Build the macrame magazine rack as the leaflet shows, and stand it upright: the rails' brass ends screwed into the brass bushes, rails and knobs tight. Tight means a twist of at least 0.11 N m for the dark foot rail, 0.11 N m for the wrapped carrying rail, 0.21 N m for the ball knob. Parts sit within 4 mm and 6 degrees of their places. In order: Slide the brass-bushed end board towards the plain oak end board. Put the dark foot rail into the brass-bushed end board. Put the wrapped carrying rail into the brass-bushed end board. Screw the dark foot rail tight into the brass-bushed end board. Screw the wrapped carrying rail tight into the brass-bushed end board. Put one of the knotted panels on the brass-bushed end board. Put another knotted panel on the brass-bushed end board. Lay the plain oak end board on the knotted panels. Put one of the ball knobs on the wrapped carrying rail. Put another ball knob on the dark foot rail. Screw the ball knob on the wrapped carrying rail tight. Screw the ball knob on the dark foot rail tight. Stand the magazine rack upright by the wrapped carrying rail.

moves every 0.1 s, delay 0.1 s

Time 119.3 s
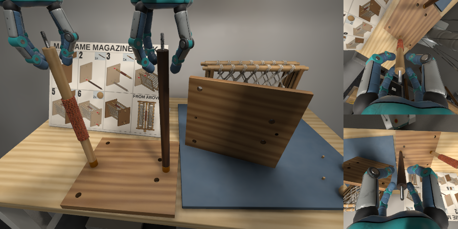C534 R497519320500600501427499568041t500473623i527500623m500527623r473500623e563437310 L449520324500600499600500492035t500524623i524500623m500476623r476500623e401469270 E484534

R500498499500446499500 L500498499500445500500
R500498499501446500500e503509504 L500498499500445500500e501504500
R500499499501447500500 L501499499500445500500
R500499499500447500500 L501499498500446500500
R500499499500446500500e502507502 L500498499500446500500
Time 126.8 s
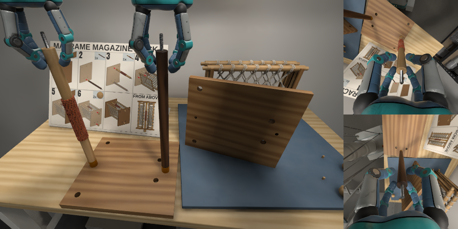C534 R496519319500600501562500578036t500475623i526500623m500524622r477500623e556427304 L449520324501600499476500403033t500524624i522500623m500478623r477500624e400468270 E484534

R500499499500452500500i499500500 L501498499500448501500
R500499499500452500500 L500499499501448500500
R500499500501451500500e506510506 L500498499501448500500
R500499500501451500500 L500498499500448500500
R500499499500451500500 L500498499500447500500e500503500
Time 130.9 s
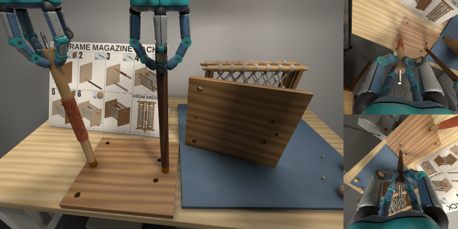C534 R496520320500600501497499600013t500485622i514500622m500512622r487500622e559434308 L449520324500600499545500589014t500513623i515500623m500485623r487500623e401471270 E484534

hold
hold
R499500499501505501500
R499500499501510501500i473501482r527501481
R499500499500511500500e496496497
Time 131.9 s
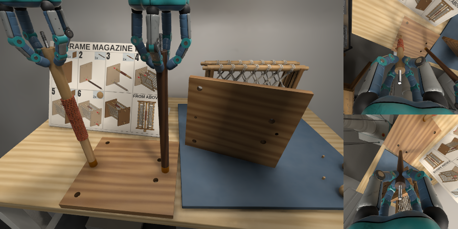C534 R496520320500600501521499598014t500485622i514500622m500512622r487500622e558431307 L449520324500600499545500589014t500513623i515500623m500485623r487500623e401470270 E484534

Rt500520487i474501482r527501481 L500498499500504500500m501522487
L500498499500522500500m502522487
L500498499500542500500m502521487
Ri474501482r527501481 L500498499500551500500m502521487
Ri474501482r527501481 L500499499500553500500m502522487
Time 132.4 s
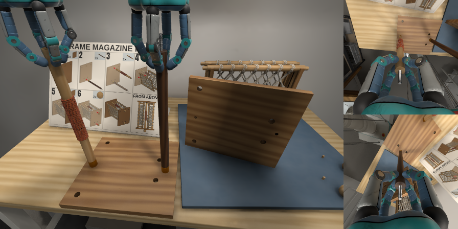C534 R496520321500600501521499598013t500485622i514500622m500512622r487500622e558431307 L449520324500600499578500563014t500513623i515500623m500485623r487500623e401470270 E484534

Ri474501482r527501481 L500499499500553500500m502522487
Ri474501482r527501481 L500499499500553500500m502522487
Ri474502482r527501481 L501499500500553500500m502522487
Rt500521487i474502482r527502481 L501500500500554500500m502522487
Ri474502482r527502481 L501500500500554499500t501483490i474500484m502524485r524500485
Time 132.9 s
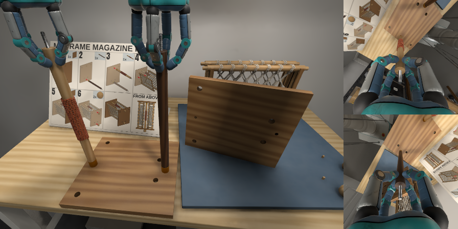C534 R496520321500600501521499598013t500485622i514500622m500512622r487500622e558431307 L449520324500600500595500469014t500513623i515500623m500485623r487500623e400469270 E484534

Ri474502482r527502481 L501500499500552499500t501481488i472500481m502527482r526500482
Ri474502482r527502481 L501500499500543500500t501479486i470500479m502529480r529500479
Ri474502482r527502481 L502500499500532500500m502529480
Ri474502482r527502481 L502500499500523500500m502529480
Ri474502482r527502481 L502500499500517500500m502529480
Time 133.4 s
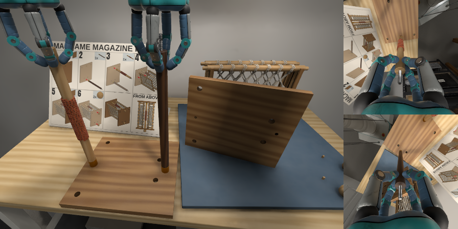C534 R496520321500600501521499598013t500485622i514500622m500512622r487500622e558431307 L448520324500600500546500411013t500512623i514500623m500486623r487500623e400469270 E484534

Ri474502482r527502481 L502500499500510500500m502529480
Ri474502482r527502481 Lt501480487m502529480
Ri474502482r527502481 Lm502530480
Ri474502482r527502481 Lm502530480
Ri474502482r527502481 Lt500485491i476500485m502523486r522500486
Ri474502482r527502481 Lt500495497i491500496m501509496r508500496
Ri474502482r527502481 Lt500501500i501500500m500499500r499500500
Ri474502482r527502481 Lt500502500i502500500m500499500r498500500
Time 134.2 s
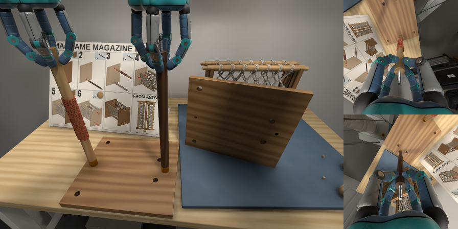C534 R496520321500600501521499598013t500485622i514500622m500512622r487500622e558431307 L448520324500600500536500407015t500512622i515500623m500484623r487500623e400469270 E484534

Rt500521486i474503482r527503481 Lt500503500i503500500m500498500r498500500
Ri474503483r527503481 Lt500504500i504500500m500497499r497500499
Ri474503483r527503481 Lt500511500i509500500m500490499r489500499
Ri474503483r527503481 Li508500500r488500499
Ri474503483r527503481 Lm500495500r492500500
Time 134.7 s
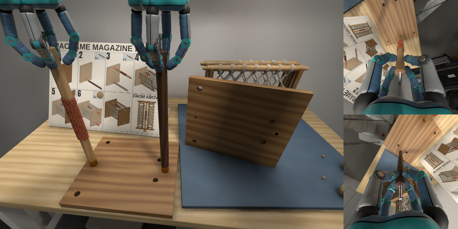C534 R496520320500600501521499598013t500485622i514500622m500512622r487500622e558431307 L449521324500600500535500406031t500521623i521500623m500477623r479500623e400469270 E484534

Ri474503483r526503482 Lr497500500
Ri474503483r526503482 Lt500501501r500500501
Ri474503483r527503482 Li501500500
Ri474503483r527503482 L500498500m500501500
Ri474503483r526503482
Ri474503483r526503481 L500496499
Ri474503483r526503482 L499489499
Ri474503483r526503482 L499480499
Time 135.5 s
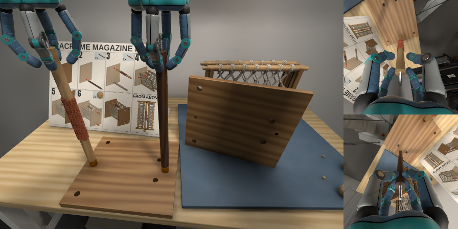C534 R496520320500600501521499598013t500485622i514500622m500512622r487500622e558431307 L449520324500600500535500406038t500525624i526500623m500474623r474500623e400469270 E484534

Ri474503483r526503482 L495474500
Ri474503483r526503482 L491470500
Ri474503483r526503482 L488470500
Ri474503483r526503482 L487472500
Ri474504483r526503482 L488476500
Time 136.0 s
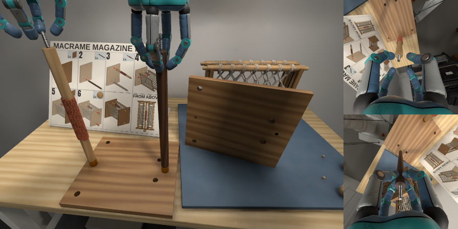C534 R496520320500600501521499598013t500485622i514500622m500512622r487500622e558431307 L445507325500600500535500406038t500525624i526500623m500474623r474500623e399462269 E484534

Ri474504483r526503482 L490481500
Ri475504483r526504482 L494489500
Ri475504483r526504482 L498495499
Ri475504483r526504482 L500498499
Ri475504484r526504482
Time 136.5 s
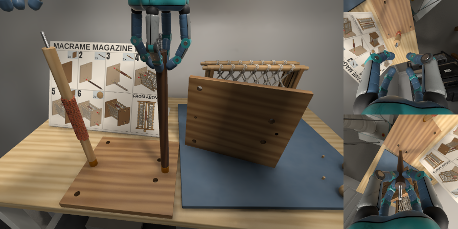C534 R496520320500600501521499598013t500485622i514500622m500512622r487500622e558431307 L441499325500600500535500406038t500525624i526500623m500474623r474500623e398458268 E484534

Ri475504484r526504482
Ri475504484r526504482
Ri475504484r526504482 L500500500
Ri475504484r526504482 L499500500
Ri475504484r526504482
Ri475504484r526504482
Ri475504484r526504482
Ri475504484r526504482
R500499499i475504484r526504482
Ri475504484r526504482
Ri475504483m499473480r526504482
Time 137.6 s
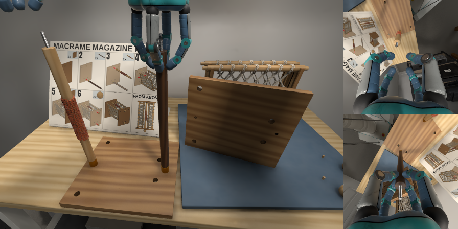C534 R496520320500600501521499598013t500485622i514500622m500512622r487500622e558431307 L441500325500600500535500406038t500525624i526500623m500474623r474500623e398458267 E484534

Ri475504483r526504482
Ri475504484r526504482
Ri475504484r526504482
Ri475504484r526504482
Ri475504484r526504482
Rt500516491i481502490m500480488r519502489
Rt500505497i494501497m500494497r506501497
R500500499t500499500i501500500m500501500r499500500
Rt500498500i502500500m500502500r498500500
Rt500497500i503500500m500503500r497500500
R500500499t500496500i505500500m500505500r496500500
Rt500491500i509500500m500511500r490500500
Rt500494500
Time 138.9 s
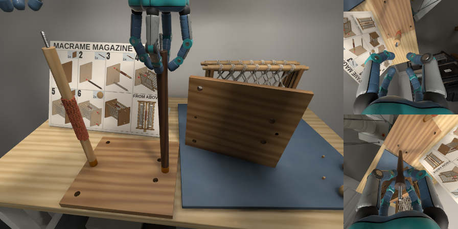C534 R496520320500600501521499598022t500481622i518500623m500516623r483500623e558432307 L441500325500600500535500406038t500525624i526500623m500474623r474500623e398458267 E484534

hold
Rr497500500
Rt500499500
hold
R500498499
Rt500500501
R500497499
hold
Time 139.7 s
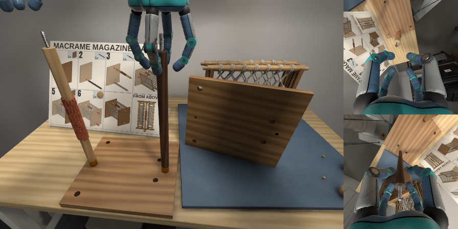C534 R496520320500600501521499598038t500474623i525500623m500526623r474500623e558432307 L441500325500600500535500406038t500525624i526500623m500474623r474500623e398458267 E484534

hold
R501497499t500499500i501500500r499500500 L499499500
R502488499t500496499i504500500m500504500r496500500 L493502505502498503500t500509500i509500500m500491501r492500500
R503477498t500496499 L486506512505495506500
R508468498t500497500 L480509518508494508500i507500500m500493500
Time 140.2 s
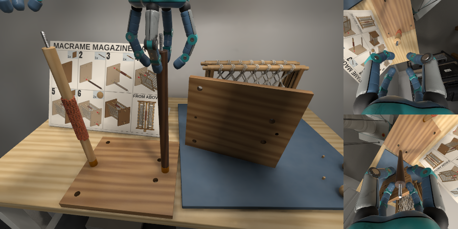C534 R496518320500600501521499598040t500473623i526500623m500527623r473500623e559430307 L440501326498600501536502407041t500527624i527500623m500473623r473500624e398458267 E484534

R514463498 L474511521510494509500
R525463496502502501500e530477487 L469513524512493511500
R536467494504504502500e540475483 L465514526513493513500
R547477492507506503500e551478480 L467513524513495513500
R553487490510508505500e557484477 L471512521512497511500
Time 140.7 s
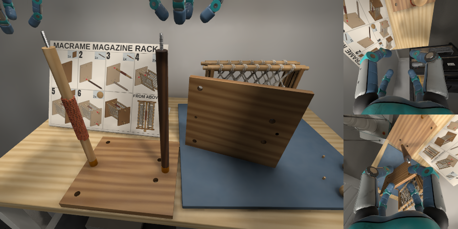C534 R507500319498600504524497597046t500470623i529500623m500530623r470500623e573420301 L424508339479596519545527415055t500534624i534500623m500466623r466500624e397459267 E484534

R552491490511509506500e558489474 L475511517510498510500
R547490491511509506500 L480508513508499508500
R539491491510507504500 L490504506505500504500
R532493491509504503500 L496501501
R525495492508502503500
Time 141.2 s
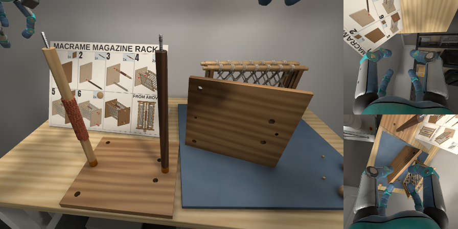C534 R532495315490596524539481590046t500470623i529500623m500530623r470500623e602415287 L412513348464587533542547422055t500534624i534500623m500466623r466500624e396462267 E484534

R519497494506501502500
R510498497503501501500 L501498499
hold
hold
hold
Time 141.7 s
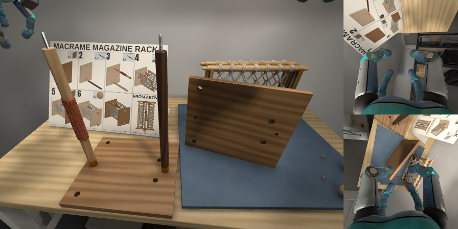C534 R540494313487593533542475587046t500470623i529500623m500530623r470500623e613418281 L412513348464587533542547422055t500534624i534500623m500466623r466500624e396462267 E484534

hold
L501498499
L501498499
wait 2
B500500498
B500500492
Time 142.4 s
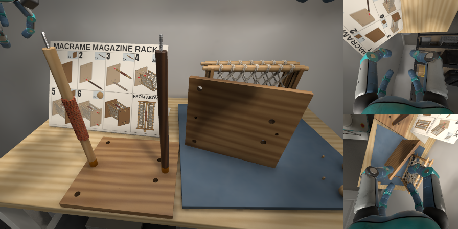C534 R540494313487594533542475587046t500470623i529500623m500530623r470500623e613418281 L412513348464587533542547422055t500534624i534500623m500466623r466500624e396462267 E484534

B500500482
B500500472
R502498498 L502498499 B499499463
B499498456
R501499499 L501498500 B499496449
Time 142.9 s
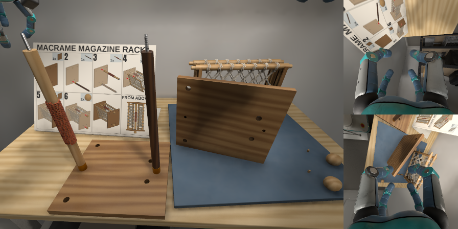C534 R540494313487594533542475587046t500470623i529500623m500530623r470500623e613418281 L412513349464587533542547422055t500534624i534500623m500466623r466500624e396462267 E484534

B500495442
L501499500 B500493436
R501499499 B499491432
B498489428
B498486425
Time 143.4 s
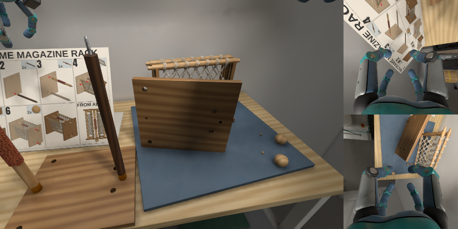C534 R540494313487594533542475587046t500470623i529500623m500530623r470500623e613418281 L413513349464587533542547422055t500534624i534500623m500466623r466500624e396462267 E484534

L500499500 B498484422
L501499501 B498481422
B498479421
B499476423
B499473424
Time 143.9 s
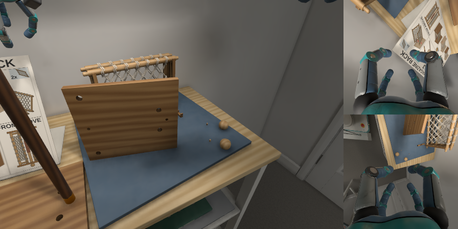C534 R541494313487594533542475587046t500470623i529500623m500530623r470500623e614418281 L413513349464587533542547422055t500534624i534500623m500466623r466500624e397462268 E484534

R501499500 B500470426
B502467429
B504465431
B505463446
B505461462
